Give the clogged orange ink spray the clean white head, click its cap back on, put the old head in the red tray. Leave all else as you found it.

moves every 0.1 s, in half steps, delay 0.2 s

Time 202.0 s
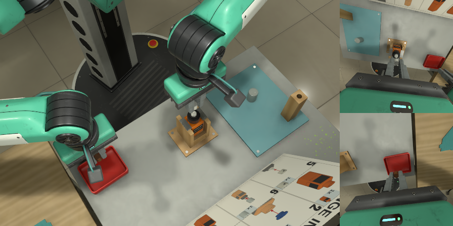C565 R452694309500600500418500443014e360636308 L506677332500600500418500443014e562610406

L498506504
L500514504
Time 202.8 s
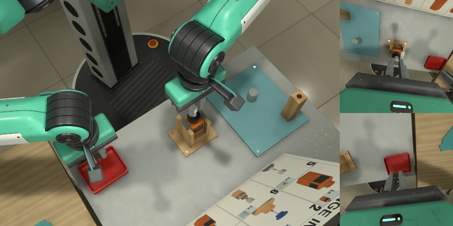C565 R452694309500600500418500443014e360636308 L506681332500600500418500443014e562611405

hold
hold
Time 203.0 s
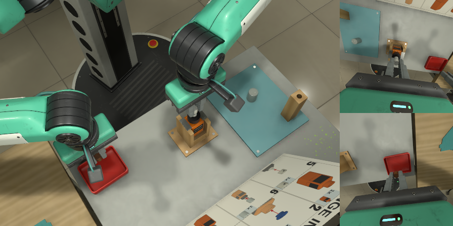C565 R452694309500600500418500443014e360636308 L506682332500600500418500443014e562612405

L501508503
L501514503
L500518504
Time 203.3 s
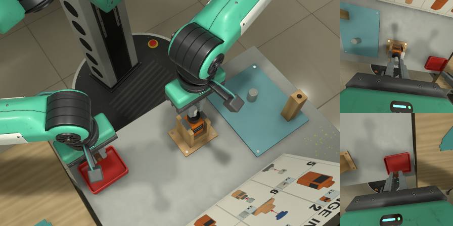C565 R452694309500600500418500443014e360636308 L506682332500600500418500443014e562612405

L500520504
hold
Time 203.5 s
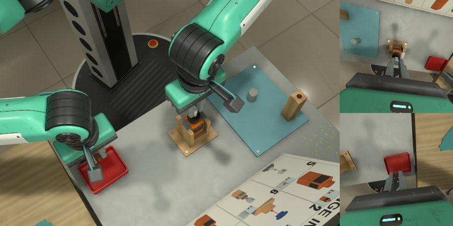C565 R452694309500600500418500443014e360636308 L506683332500600500418500443014e562612405

hold
L498504504
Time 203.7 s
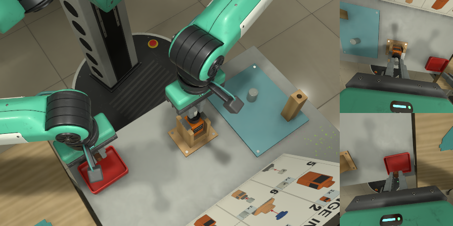C565 R452694309500600500418500443014e360636308 L506684332500600499418500443014e562613405

L499496502
hold
L500496504
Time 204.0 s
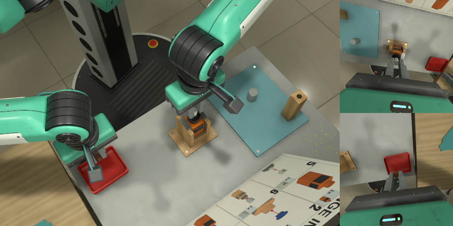C565 R452694309500600500418500443014e360636308 L506684332500600500418500443014e562613405

hold
hold
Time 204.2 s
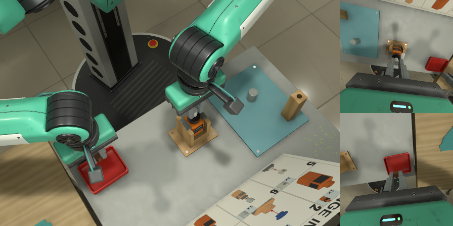C565 R452694309500600500418500443014e360636308 L506684331500600500418500443014e562613405

L499496502
L499496502500500500512
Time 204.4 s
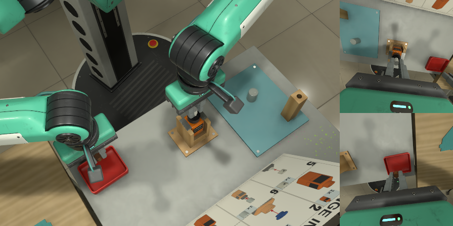C565 R452694309500600500418500443014e360636308 L506684332500600500418500443014e562613405

hold
hold
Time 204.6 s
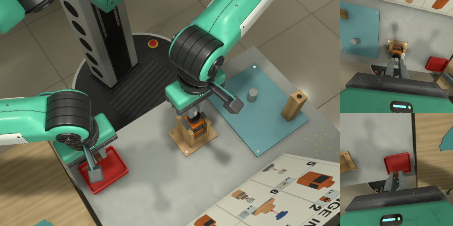C565 R452694309500600500418500443014e360636308 L506684332500600500418500443014e562613405

hold
L501496503500500500505
L500478504
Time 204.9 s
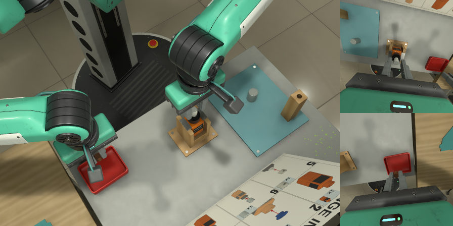C565 R452694309500600500418500443014e360636308 L506683332500600500418500443026e562613405

L507460508500500500505
L535460525
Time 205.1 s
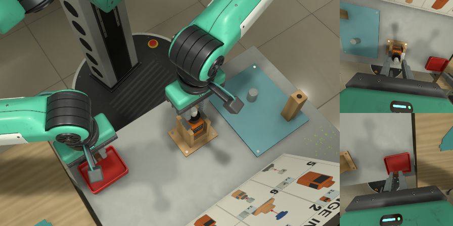C565 R452694309500600500418500443014e360636308 L506683332500600500418500443031e562613405

L565470545500500500504
L586486557
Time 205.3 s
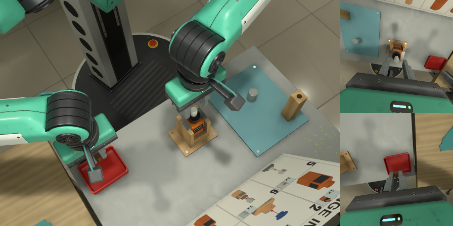C565 R452694309500600500418500443014e360636308 L507679332500600500418500443036e563611406

L591502560500500500505e562494570
L588518558e557504568
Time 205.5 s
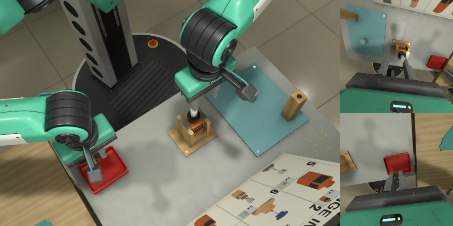C565 R452694309500600500418500443014e360636308 L513676336500600500418500443040e568609411

L582528556
L579546554
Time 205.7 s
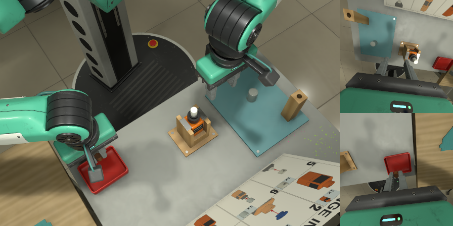C565 R452694309500600500418500443014e360636308 L523676342500600500418500443045e575609419

L570560548
L554578536
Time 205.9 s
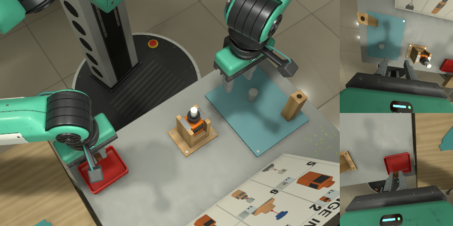C565 R452694309500600500418500443014e359636308 L532679348500600500418500443045e581610426

L534584522
L515574511
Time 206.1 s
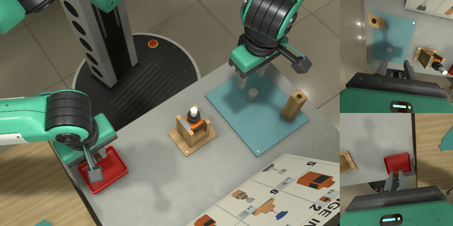C565 R452694309500600500418500443014e359636308 L540686353500600500418500443045e586614432

L504552506e501522494
L500528504e500512496
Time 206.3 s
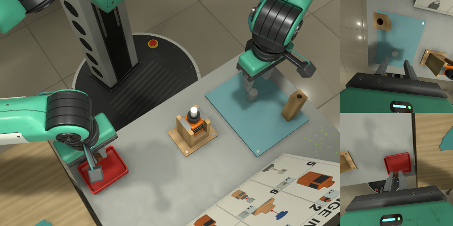C565 R452694309500600500418500443014e359636308 L544695355500600500418500443045e589619435

L499508502e498506495
hold
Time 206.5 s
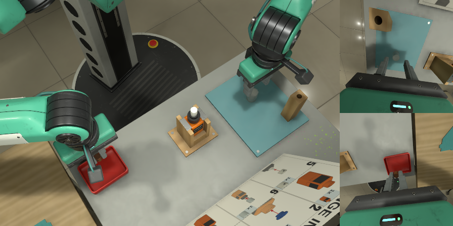C565 R452694309500600500418500443014e359636308 L544701356500600500418500443045e589622434

hold
hold
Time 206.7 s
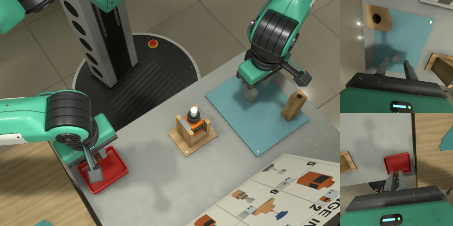C565 R452694309500600500418500443014e359636308 L544703356500600500418500443045e589622434

L501514503
L501530503500500500497
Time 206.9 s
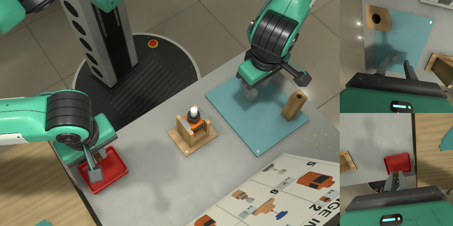C565 R452694309500600500418500443014e359636308 L544703356500600500418500443045e589622434

L500540504
L501540503498500499492
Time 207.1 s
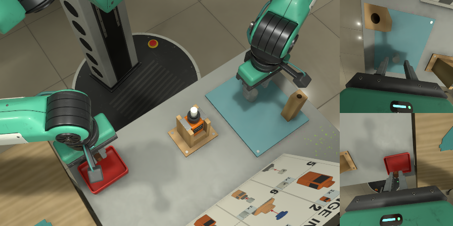C565 R452694309500600500418500443014e359636308 L545705356500600500418500443044e589623434

L501530503
L501518503
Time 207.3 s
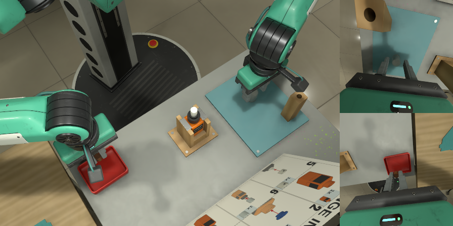C565 R452694309500600500418500443014e359636308 L545709356500600501418500443034e589625433

L501508503
L499502502
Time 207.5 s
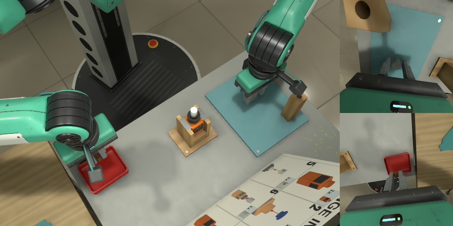C565 R452694309500600500418500443014e359636308 L545712356500600500418500443034e589627433

hold
L498498504500500500466
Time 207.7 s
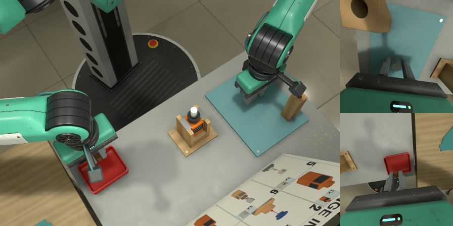C565 R452694309500600500418500443014e359636308 L545713356500600500418500443034e589628433

hold
hold
hold
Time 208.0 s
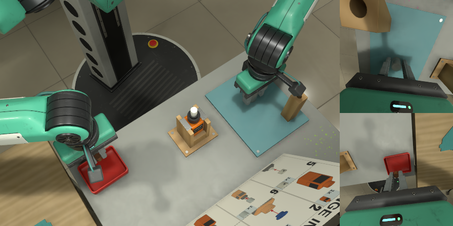C565 R452694309500600500418500443014e359636308 L545713356500600500418500443032e589628433

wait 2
L501478503
L499454502
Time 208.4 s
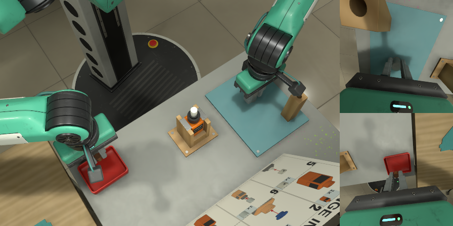C565 R452694309500600500418500443014e359636308 L545713356500600500418500443024e589628433

L499426502
L496408500e497450507
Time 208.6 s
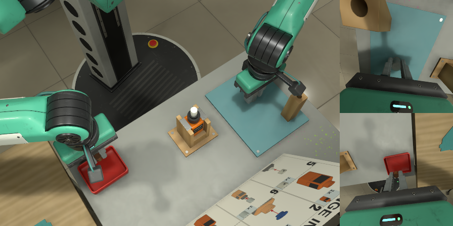C565 R452694309500600500418500443014e359636308 L545712356500600500418500443024e589627433

L485400493e491446500
L471402487e481450485
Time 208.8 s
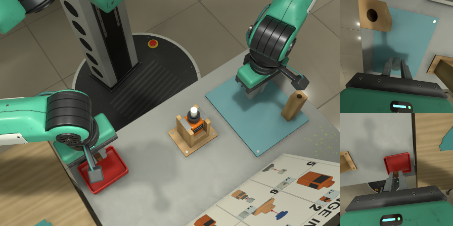C565 R452694309500600500418500443014e359636308 L545707356500600500418500443024e589624434

L454410475e472456470
L442420464e463462456
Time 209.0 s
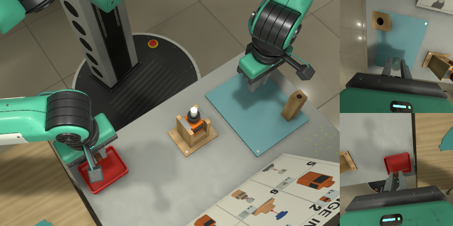C565 R452694309500600500418500443014e359636308 L544697355500600500418500443024e588618434

L430436457e455470444
L422450453e448478436
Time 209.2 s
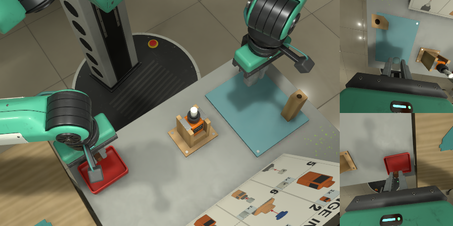C565 R452694309500600500418500443014e359636308 L541686353500600500418500443024e586612432

L415464450e442484434
L413480449e437494431
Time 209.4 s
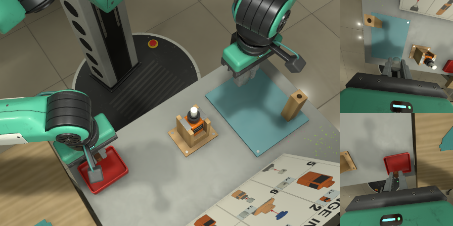C565 R452694309500600500418500443014e359636308 L532677347500600500418500443024e581609426

L413496449e434500432
L421510452
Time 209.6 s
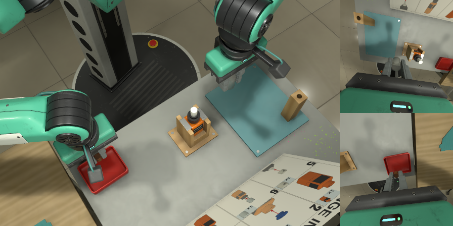C565 R452694309500600500418500443014e359636308 L523673342500600500418501443024e574607419

L448528469
L477544487
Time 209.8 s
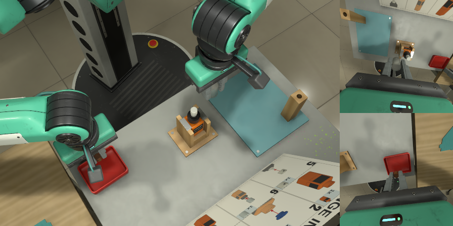C565 R452694309500600500418500443014e359636308 L513672336501600500418501443024e567606412

L496542498499500502500
L499532502
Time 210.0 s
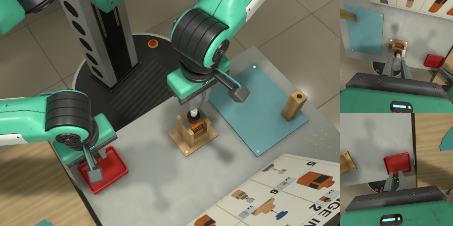C565 R452694309500600500418500443014e360636308 L507675332501600500418501443024e562608407

L499516502
L498504504
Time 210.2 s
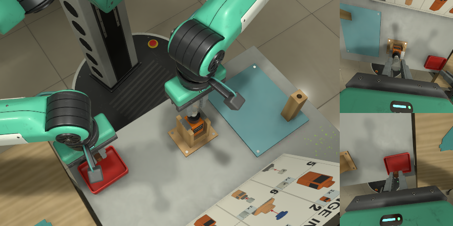C565 R452694309500600500418500443014e360636308 L506680332500600500418500443024e562611406

hold
hold
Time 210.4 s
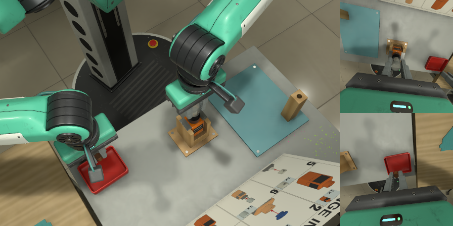C565 R452694309500600500418500443014e360636308 L506683332500600500418500443024e562612405

hold
hold
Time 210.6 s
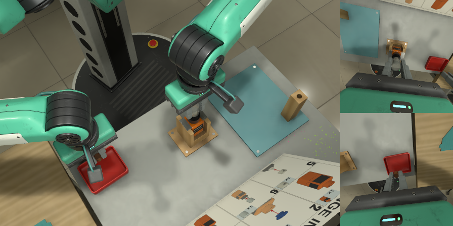C565 R452694309500600500418500443014e359636308 L506682332500600500418500443024e562612405

L501504503
L501508503
L501510503
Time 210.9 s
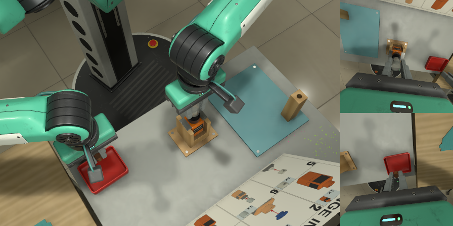C565 R452694309500600500418500443014e360636308 L506683332500600500418500443024e562612405

L501508503
hold
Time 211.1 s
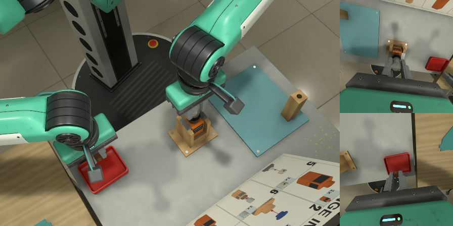C565 R452694309500600500418500443014e360636308 L506684332500600500418500443024e562613405

L498504504
L498504504
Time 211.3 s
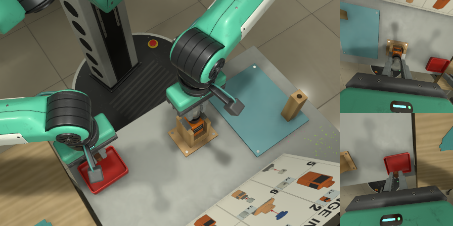C565 R452694309500600500418500443014e360636308 L506685332500600500418500443024e562613405

L499506502
L501506503
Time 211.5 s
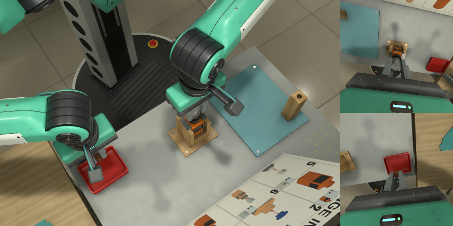C565 R452694309500600500418500443014e360636308 L506685332500600500418500443024e562614405

L501508503
L500510504
